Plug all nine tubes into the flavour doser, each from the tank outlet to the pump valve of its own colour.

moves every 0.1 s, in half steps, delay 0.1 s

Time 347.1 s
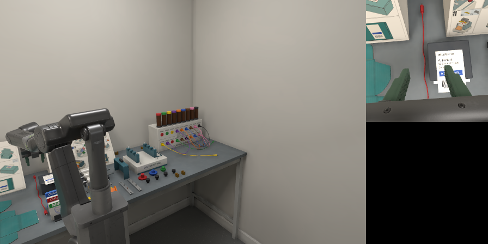C515 R300633532472589535578500562056e382566448

hold
hold
R478516529500500500490
R455534560
R443546574
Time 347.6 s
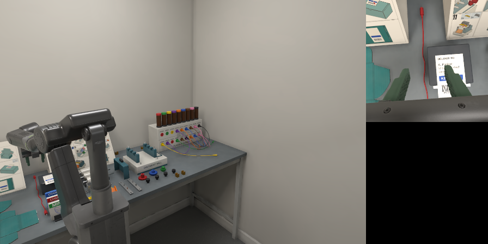C515 R297636537472589535578500562054e379567450

R446544574
R446546574
R445550572501502501500
R446554571
R447554569
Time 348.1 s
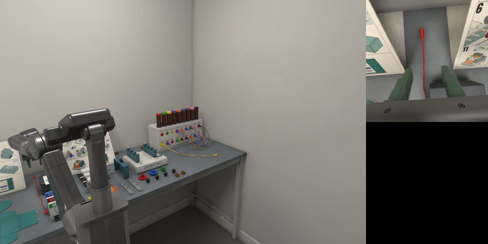C515 R281650558472589535579500562046e360581468

R450556567
R453558561
R458556554
R468548545
R484526524
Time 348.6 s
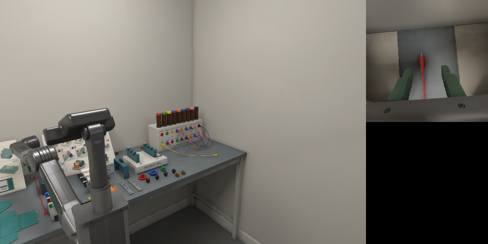C515 R267666575472589535579500562046e344603483

R497504506
R501494499
hold
R500502500
R499520501
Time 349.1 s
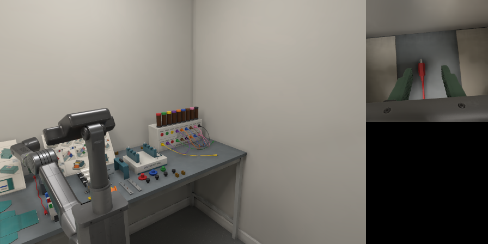C515 R266668577472589536579500562046e342608486

R497540503
R497544503
R499536501
R500524500
R501514501
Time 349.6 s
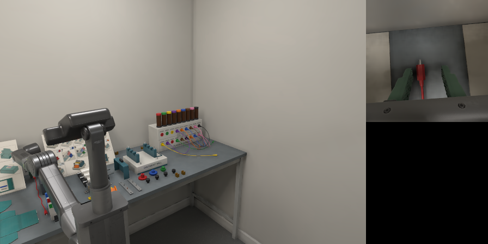C515 R265678578472589536579500562046e340611487

R501506501
hold
R501500499500500500460
R501500499500500500460
R501500499500498500460
R501500499500500500464
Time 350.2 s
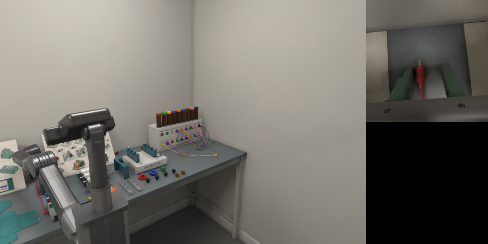C515 R264679578472589536579500561036e340612487

hold
R503500500500500500500
hold
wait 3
R509460492
R516420485
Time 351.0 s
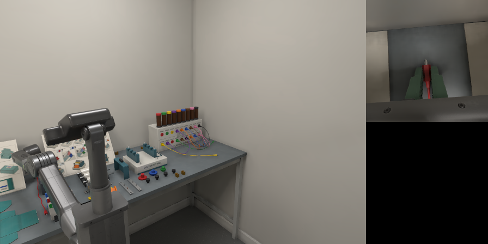C515 R265679578472589536579500562012e341610487

R520396478501500501500
R520400475503500503500
R522402471506500503500
R525402468506500503500
R528404465504500504500
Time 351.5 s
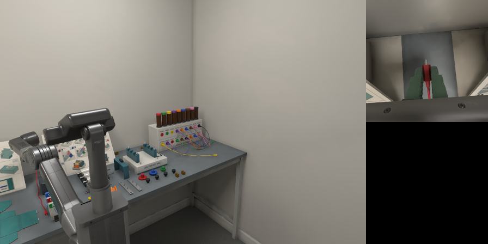C515 R269654572471588538579500562012e347598480

R531408463504500504500
R533410460506500503500
R534410457506500503500
R531410454504500504500
R528412451504500504500
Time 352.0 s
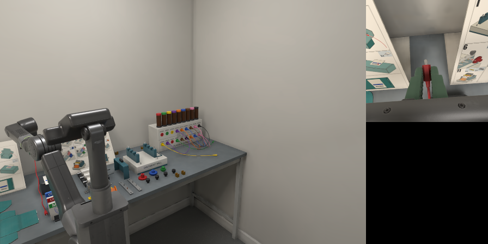C515 R278626560467584543579500562012e361580466

R524412447504500504500
R518412444504500504500
R516414441506500503500
R517414440506500503500
R518412441508500506500
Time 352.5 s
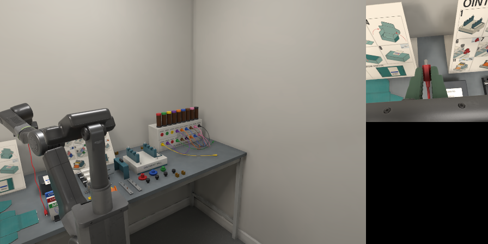C515 R283602545464581547579500562012e371571454

R520412442511500509500
R523412445512500510500
R528412448512500510500
R534412451512500510500
R536412454512500510500
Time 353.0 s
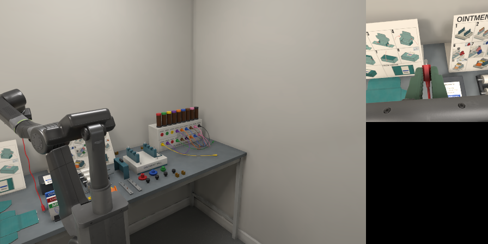C515 R290578530457572555579499562012e384564442

R538414453512500510500
R541416450512500510500
R544420447511500509500
R547424445510500507500
R550430439508498506500
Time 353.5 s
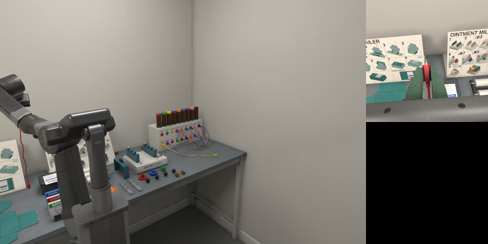C515 R299557518452562562579500561012e396561435

R552438436506498506500
R557448435504500504500
R558458436
R557468443
R551478455
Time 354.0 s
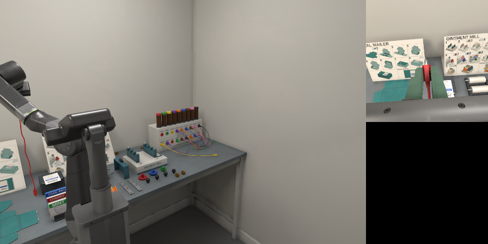C515 R314541500449556565579500562012e411560428

R530490474
R510498493
hold
hold
hold
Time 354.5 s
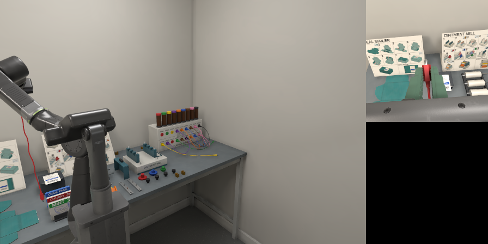C515 R321538494449556565579500562012e418560427

hold
hold
R500500503
hold
hold
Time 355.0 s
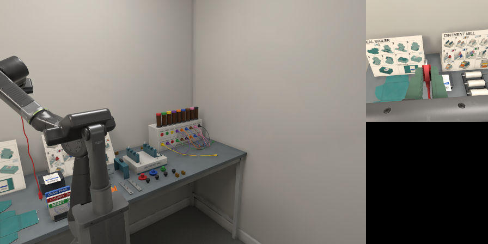C515 R321538494449556565579500562012e418560427

hold
hold
hold
hold
hold
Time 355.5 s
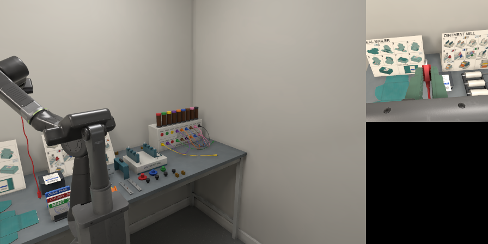C515 R321538494449556565579500562012e418560427

hold
hold
B500497500
B500492500
B500486500
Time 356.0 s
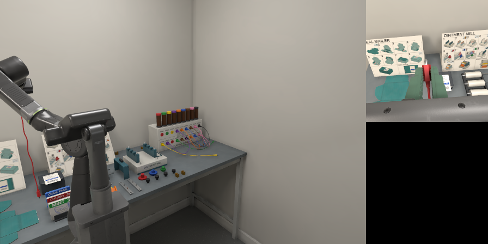C515 R321538494449556565579499562012e419560428

B499481500
B499476500
B499471500
B499466500
B499462500
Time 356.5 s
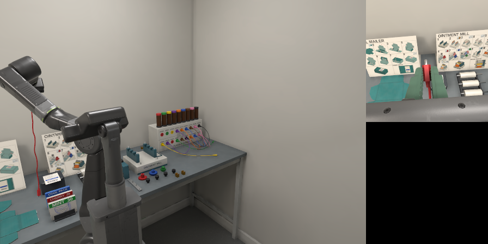C515 R330538501449556565579499562012e427560434

B499457499
B499453499
B499449500
B498446500
B498442500
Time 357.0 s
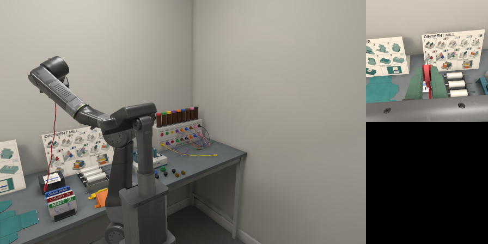C515 R350538515449556565579500562012e447560448

B498439500
B498436499
B498434499
B498432500
B498431500
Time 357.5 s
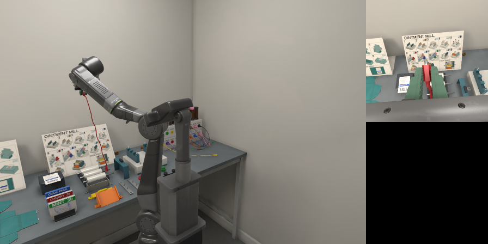C515 R379538536449556565579500562012e476560468

B498429500
B498428499
B498427499
B498428500
B498428500
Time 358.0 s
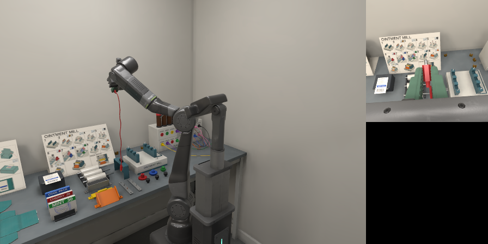C515 R411538559449556565579500561012e508560491

B498428499
B498429499
B498431500
B498433500
B499435500
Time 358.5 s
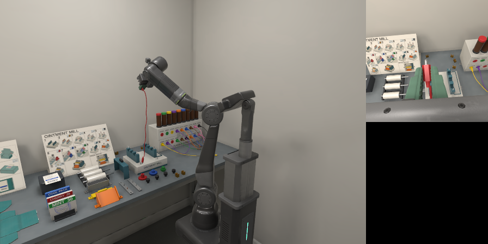C515 R444538583449556565579500561012e540560515

B499437500
B498440500
B498444499
B498447499
B499451500
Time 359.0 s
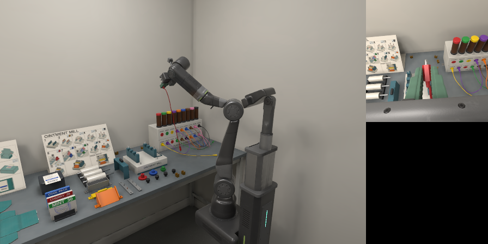C515 R474538605449556566579500561012e573560538

B499455500
B499459500
B499463500
B499468500
B499473500
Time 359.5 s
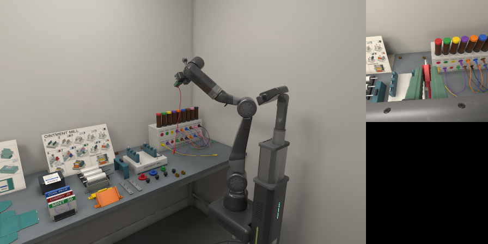C515 R492538617449556566579500561012e588560549

B499478500
B500483500
B500489499
B500494500
hold
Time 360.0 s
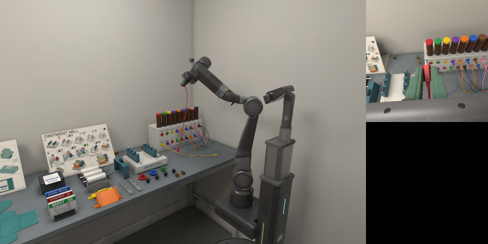C515 R501538624449556566579500561012e597560556

hold
hold
hold
hold
hold
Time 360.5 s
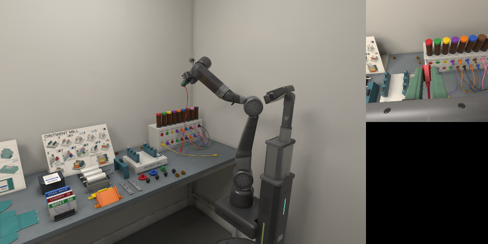C515 R501538624450556566579500561012e598560556

hold
hold
hold
hold
hold
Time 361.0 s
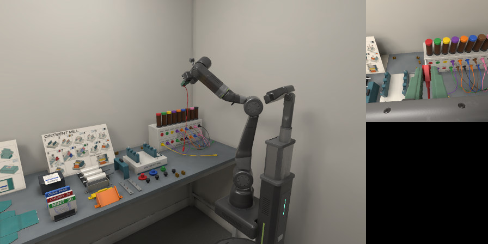C515 R501538624449556566579500561012e598560556

hold
hold
hold
hold
hold
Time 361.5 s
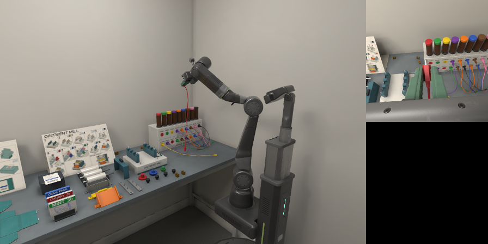C515 R501538624449556566579500561012e598560556

hold
hold
hold
hold
hold
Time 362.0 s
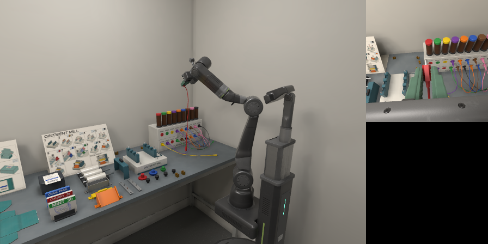C515 R501538624449556566579500561012e598560556

hold
hold
hold
hold
hold
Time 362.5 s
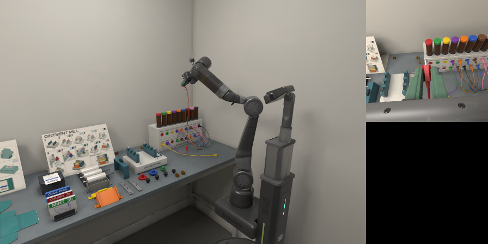C515 R501538624449556566579500561012e598560556

hold
hold
hold
hold
hold
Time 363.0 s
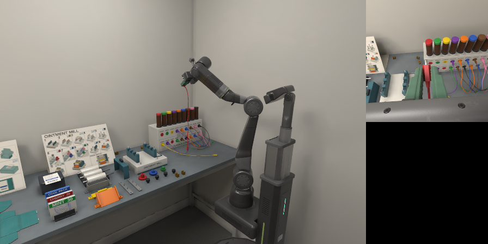C515 R501538624449556566579500561012e598560556

hold
hold
hold
hold
hold
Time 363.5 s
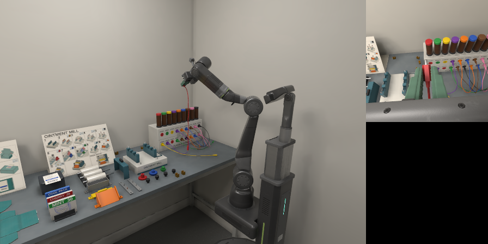C515 R501538624449556566579500561012e598560556

hold
hold
hold
hold
hold
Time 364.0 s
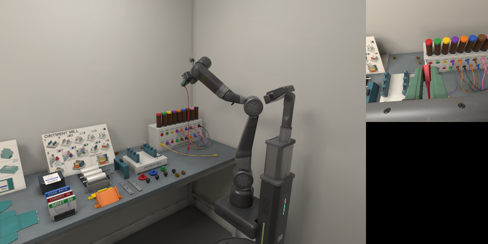C515 R501538624449556566579500561012e598560556

hold
hold
R493534518500500497500
R482570536500500494500
R482588545499500490500
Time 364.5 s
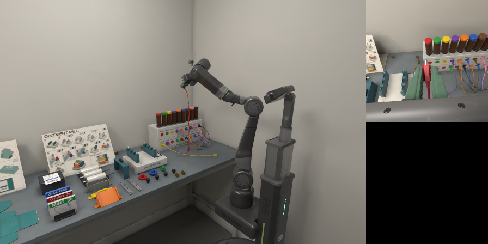C515 R500544626450557566579498561012e598560556

R487592546493500487500
R494594548490500484500
R499594548490502484500
R505592548490502484500
R512590550490502484500
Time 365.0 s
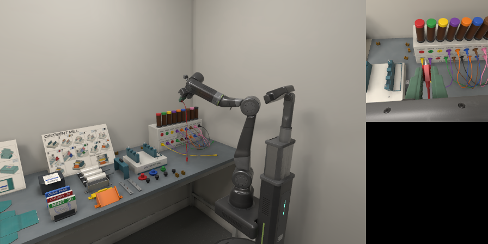C515 R498572641460568561579492561012e593560556

R520590550490502484500
R525588551490502484500
R527588551490502484500
R526588550492502486500
R522590548492502486500
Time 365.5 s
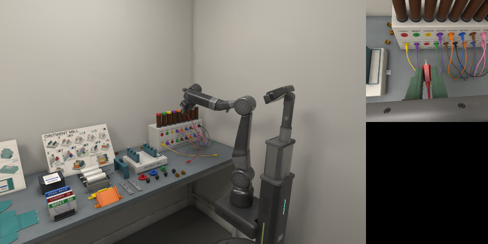C515 R503595654471578555578486561012e588560559

R518590547490504484500
R508592545490504484500
R499592542492504483500
R489592541495502486500
R481592538497502489500
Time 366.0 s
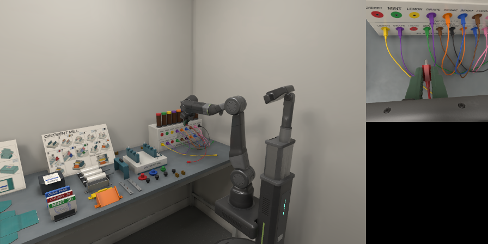C515 R505621667485586549577480560012e577561569

R473590535502500493500
R467588535503500494500
R464586538504500496500
R461586538504500496500
R461582538504500496500
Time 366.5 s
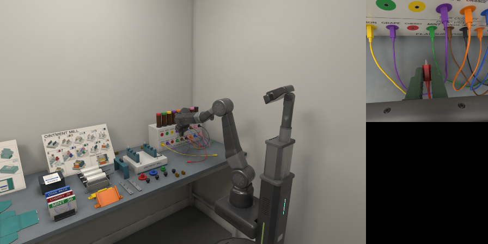C515 R497646678491586550576474559012e561567582

R461576538504500496500
R466568533
R471556528504498499500
R486530517
hold
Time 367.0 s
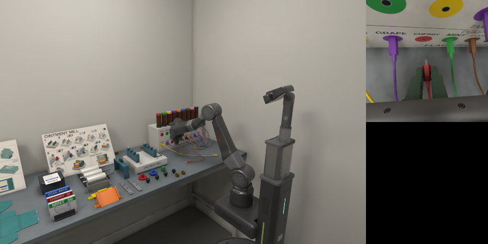C515 R487666687494585553575469559012e546576594

R501496499
R501498499
hold
hold
hold
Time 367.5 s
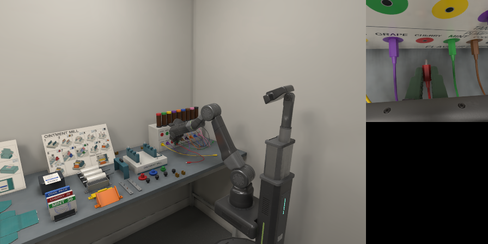C515 R487666688493585553575469559012e546577594

hold
hold
hold
hold
hold
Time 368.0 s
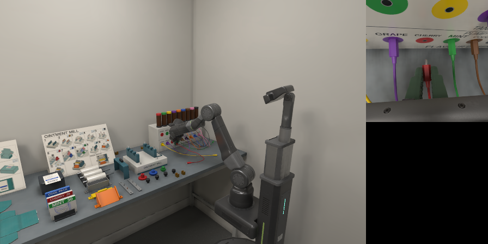C515 R487666688493585553575469559012e546577594

hold
hold
hold
hold
hold
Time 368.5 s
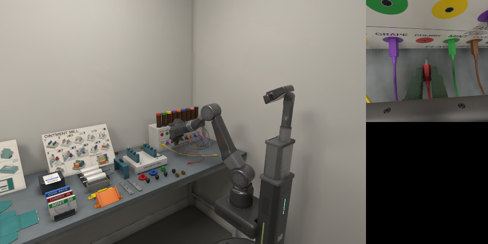C515 R487666688493585553575469559012e546577594

hold
hold
hold
hold
hold
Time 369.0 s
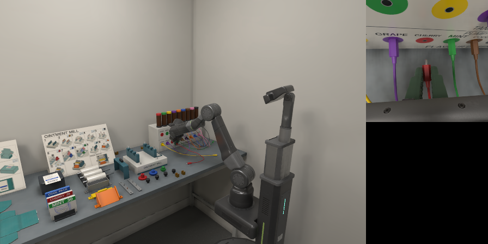C515 R487666688493585553575469559012e546577594

hold
R491498514
R480498528499502499500
R478500529
R483498522
